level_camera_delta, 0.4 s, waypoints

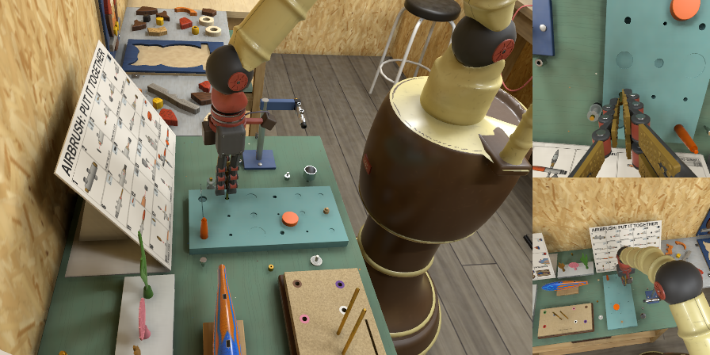R -26 650 662, 0 100 1, 26 0 -97, 4. Base. Camera 713, 7 68 73, 100 -10 0

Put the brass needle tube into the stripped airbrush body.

R499466507493506497496
